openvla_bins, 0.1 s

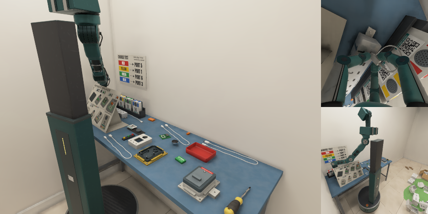R -449 -29 1647, 32 74 59, 64 -63 44, 19, tips 0 -19 152, 15 9 152, -15 8 152. Base. Camera 1404, 0 -94 -33

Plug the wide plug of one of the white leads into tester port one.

128 128 128 128 128 128 7 128 128 128 128 128 128 128 128 128 128 128 128
